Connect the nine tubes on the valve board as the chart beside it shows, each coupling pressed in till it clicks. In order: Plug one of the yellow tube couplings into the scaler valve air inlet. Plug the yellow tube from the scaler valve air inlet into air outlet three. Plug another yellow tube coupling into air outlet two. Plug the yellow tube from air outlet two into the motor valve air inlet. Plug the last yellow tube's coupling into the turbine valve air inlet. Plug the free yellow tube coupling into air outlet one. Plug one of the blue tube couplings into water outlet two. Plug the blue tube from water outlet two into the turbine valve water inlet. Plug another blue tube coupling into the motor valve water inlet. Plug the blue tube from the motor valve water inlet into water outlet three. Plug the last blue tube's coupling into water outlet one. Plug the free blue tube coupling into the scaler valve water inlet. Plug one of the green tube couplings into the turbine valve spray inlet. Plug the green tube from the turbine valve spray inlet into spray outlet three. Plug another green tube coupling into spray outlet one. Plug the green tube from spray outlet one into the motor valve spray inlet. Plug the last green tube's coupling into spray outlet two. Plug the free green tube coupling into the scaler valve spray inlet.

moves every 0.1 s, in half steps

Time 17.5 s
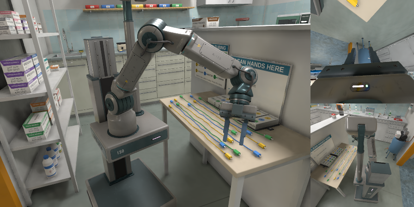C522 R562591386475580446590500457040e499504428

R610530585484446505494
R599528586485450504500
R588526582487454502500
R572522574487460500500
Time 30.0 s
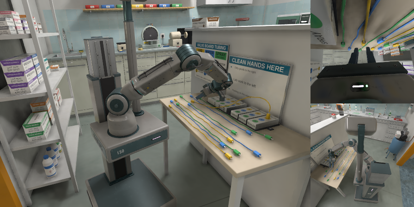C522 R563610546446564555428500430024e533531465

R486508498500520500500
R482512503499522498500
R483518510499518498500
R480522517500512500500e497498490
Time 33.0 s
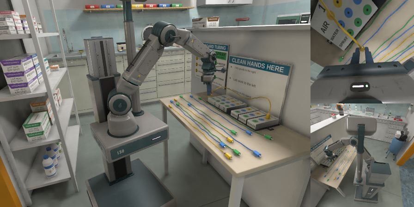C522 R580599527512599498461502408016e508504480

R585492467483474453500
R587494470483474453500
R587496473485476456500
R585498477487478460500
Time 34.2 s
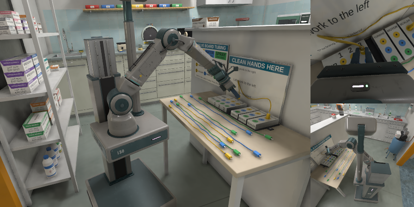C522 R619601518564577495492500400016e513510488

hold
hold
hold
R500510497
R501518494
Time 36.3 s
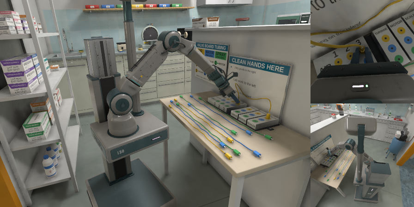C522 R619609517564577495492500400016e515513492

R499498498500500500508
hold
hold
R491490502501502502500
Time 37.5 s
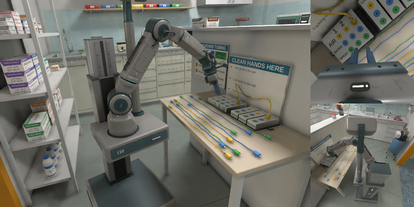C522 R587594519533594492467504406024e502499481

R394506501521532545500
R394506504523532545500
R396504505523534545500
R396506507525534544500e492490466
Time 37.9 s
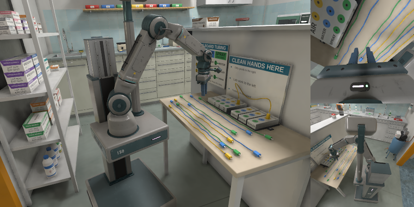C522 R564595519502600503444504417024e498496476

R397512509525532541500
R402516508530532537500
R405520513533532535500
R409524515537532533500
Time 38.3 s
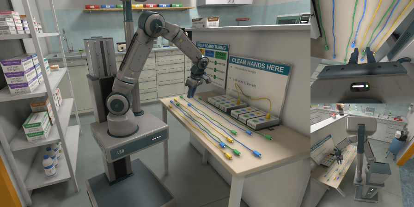C522 R544599522480594527426503433024e495494468

R410526517538534531500
R415528516540534530500
R419530515540532527500
R432530513538530524500
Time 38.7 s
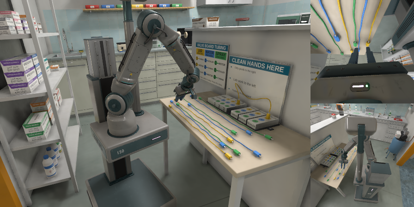C522 R526605525472577557412503453024e494493460

R447528509530526520500
R465524506524518515500
R481518504516512508500
R493512500508508504500
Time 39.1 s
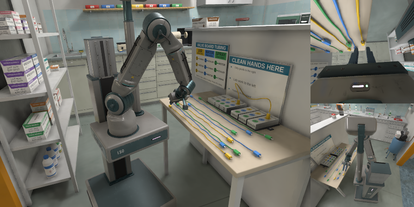C522 R520609526474565571406500465024e499497451

hold
R500502500
hold
hold
hold
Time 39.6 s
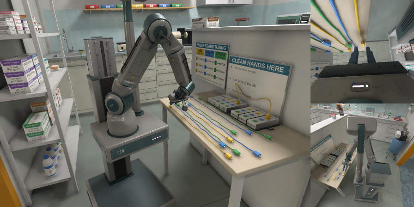C522 R520610526474565572406500466024e500498450

R494508509501498502500
R489518518
R488526524
R487526527
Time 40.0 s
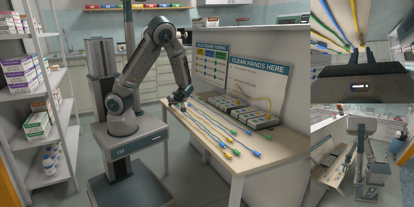C522 R518614530473564572406499465024e505501450

R489522526
R491518522
R494512512
R498506507
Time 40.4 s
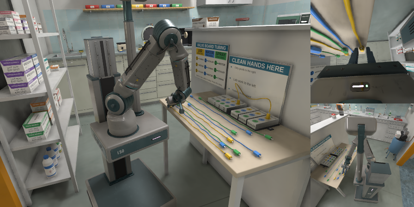C522 R516617534473564572406500465024e510505451

hold
hold
R500500500500500500476
hold
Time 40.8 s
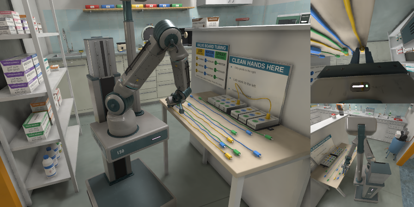C522 R516617534473564572406500465016e510505451

hold
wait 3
R502482499495494496500
R508466497487488492500
R518460494478482487500
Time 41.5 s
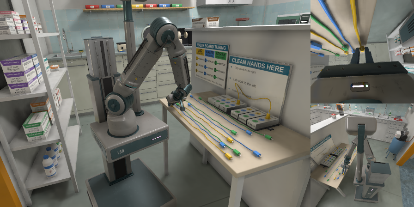C522 R517615534472566569407500462016e505500455

R532460493471478481500
R553464491468472477500
R569470489464470472500
R580476488463468470500
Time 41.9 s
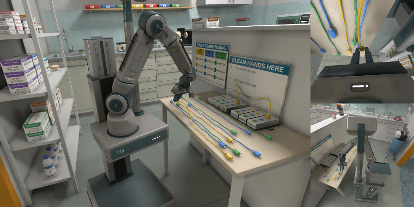C522 R527607532474585545417504444016e495494467

R583476488462468469500
R588478487463468467500
R590478488463468467500
R596482489467468465500
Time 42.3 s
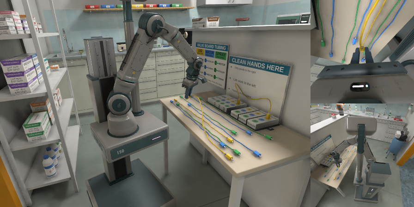C522 R546602529488598516434504425016e495494476

R603486491470468463500
R611490495475468459500
R616494499477466455500
R620496501478466454500
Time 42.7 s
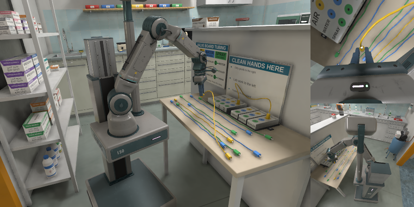C522 R569599528515599497455504411016e499498483

R620496501479466455500
R618498502483468458500
R613502501485470459500
R604508500488474464500
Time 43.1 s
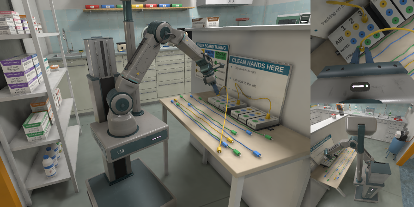C522 R594598528546588491477502403016e504503490

R594514500490478470500
R579516496495484476500
R562518496497488482500
R542516496499492488500
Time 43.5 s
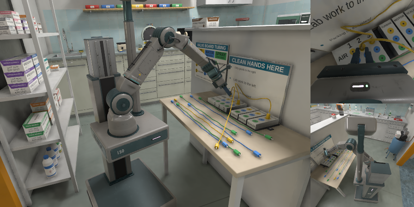C522 R611600528562578494490500401016e509509494

R528512497501494494500
R512506499500496497500
hold
hold
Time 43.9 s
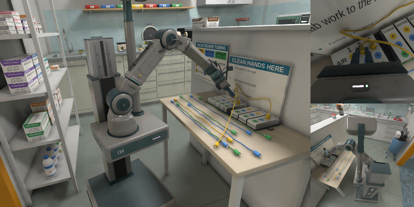C522 R615602528564576496493500400016e511511495

R500500500
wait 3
R502510499498500501500
R502520499
R502524499
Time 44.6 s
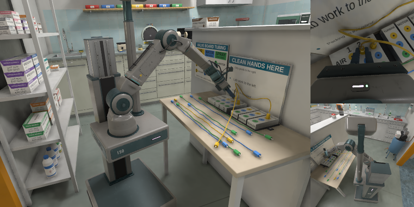C522 R615604528564577495493500400016e512512496

R500520500
R500522500
R500524500
R500530500
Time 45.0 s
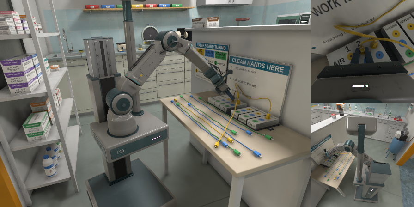C522 R615607528564576495493500400016e513513498

R500534500498500501500
R500532500
R500520500
R500510500
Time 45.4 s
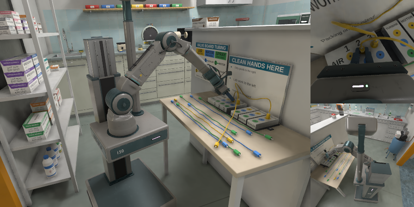C522 R615609528566575495493499400016e512514500

R500500500
R500498500
hold
hold
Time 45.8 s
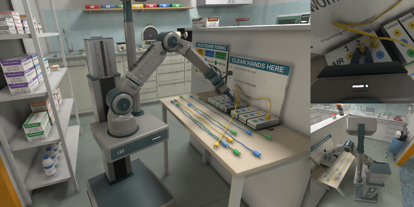C522 R615609528564577494493499400016e513514498

hold
R500498500500500500510
R500498500500500500508
hold
hold
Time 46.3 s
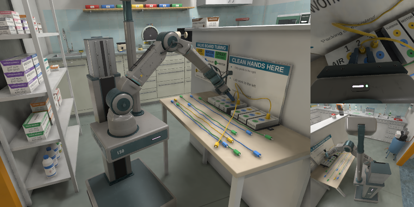C522 R615609528564577494493499400024e513514498

R497496500
R483480500501498502500
R465462503501498504500
R444446505500494510500
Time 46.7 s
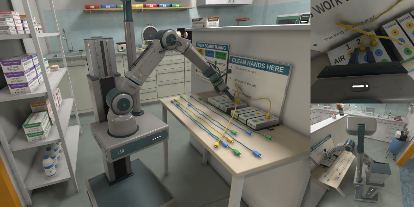C522 R612605528563577495494499400024e510511496

R428446501500488517500
R419452485500480527500
R416466468496474535500
R419484438491470542500
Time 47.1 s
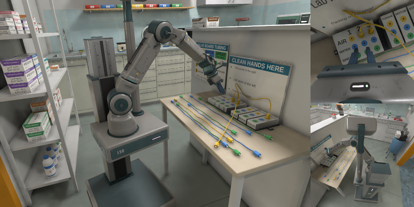C522 R596595525549587502507498400024e503500482

R422496416489468546500
R427504395487468547500
R431506384486466548500
R432506378486466548500
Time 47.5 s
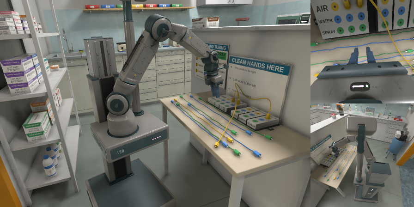C522 R580595505518598501531495405024e501497466

R435506376486468548500
R443510376482468546500
R453514376478466544500
R463520376474466542500
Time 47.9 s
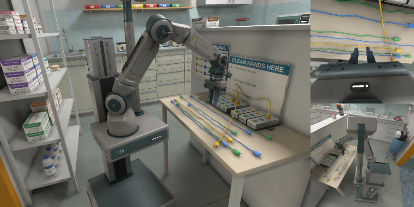C522 R568597479487599489554497416024e503499456

R473522373469468538500
R483526373465468536500
R489528374463468535500
R492530379465468533500
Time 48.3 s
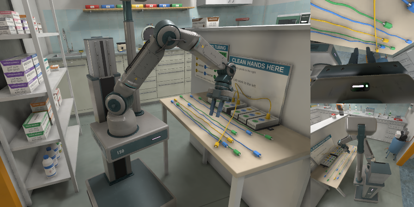C522 R565601457470589465571496430024e511505453

R494530388467468532500
R495530409469472528500
R497528432473476520500
R499522458481482514500e523524498
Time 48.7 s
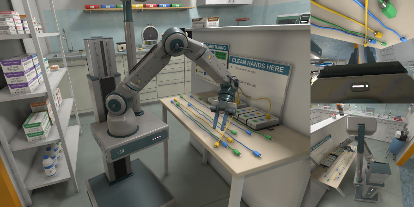C522 R563608434463569438586499449024e518512452

R499516478489490508500
R500510493495496504500
R499504498
hold
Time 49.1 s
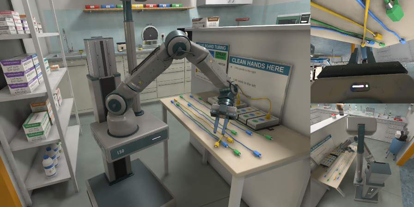C522 R563610432464565433588500453024e521514452

hold
hold
R498500491505506496500
R495502484508514494500
R489508476510516493500
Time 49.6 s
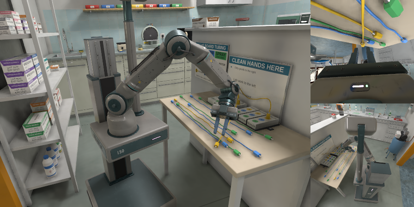C522 R563610430462567437586500449024e520514450

R488516474510514493500
R485522474506510495500
R484524475503506498500
R486524481
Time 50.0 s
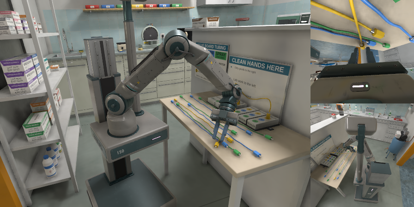C522 R560614425460571443582500442024e519514446

R489518486
R493512490
R495506494
hold
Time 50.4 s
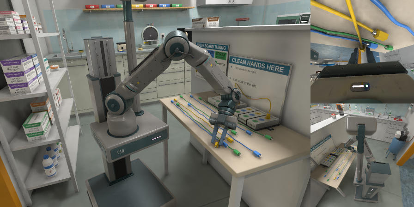C522 R558617422460572443581500442024e519515444

hold
R500500500500500500476
hold
hold
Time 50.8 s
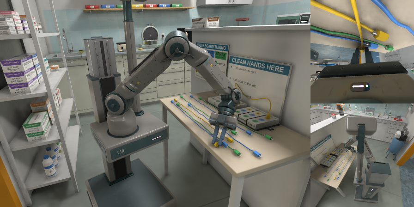C522 R558617422460572443581500442016e519515444

hold
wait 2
R502482503506500495500
R508466507513502490500
R518458517522504483500
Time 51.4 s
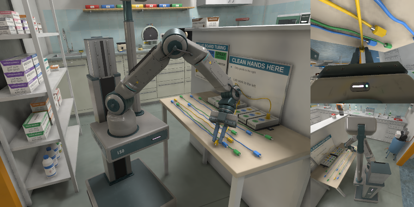C522 R559614423462575446581499442015e516512444

R531460529529504479500
R547462543534506472500
R559466553539506469500
R568470559542508466500
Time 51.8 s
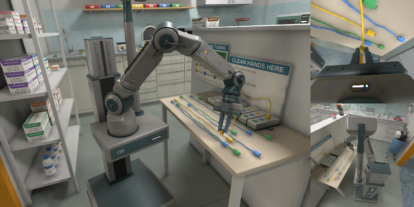C522 R568606431476592468579499438015e508506441

R574472562544508465500
R579476566544508462500
R583478568544508462500
R590482570543506461500
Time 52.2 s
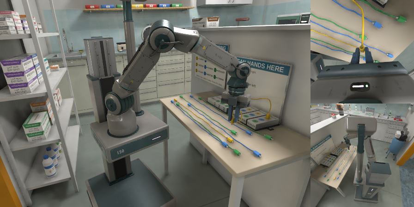C522 R584601445500600499575500433015e505505436

R596488573543506461500
R602492577542508459500
R603494575540508460500
R600496575537508463500
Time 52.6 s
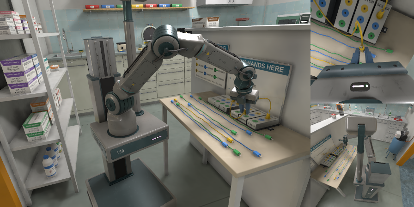C522 R605598461528592527571499430015e508511430

R597500570535508464500
R586506566530506470500
R573512558524504475500
R560516550517504482500
